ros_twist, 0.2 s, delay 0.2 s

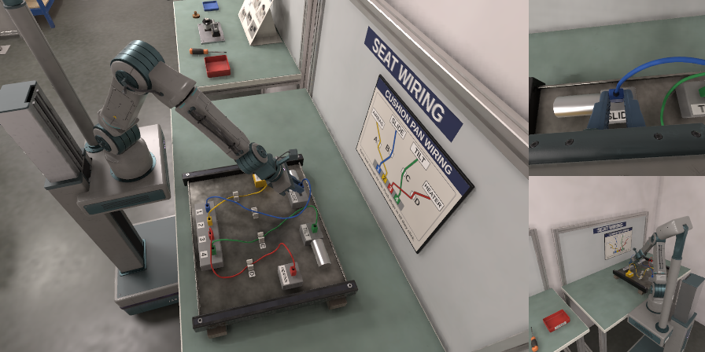R 594 -313 130, 66 -4 -75, -6 -100 0, 18. Base. Camera 324 -874 918, 17 62 -77, 96 -27 0

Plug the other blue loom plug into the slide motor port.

twist: {linear: {x: 0.007, y: -0.003, z: -0.035}, angular: {x: 0.00, y: 0.00, z: 0.00}}
gripper: {position: 0.000}
cmd_vel: {linear: {x: 0.000, y: 0.000}, angular: {z: 0.00}}
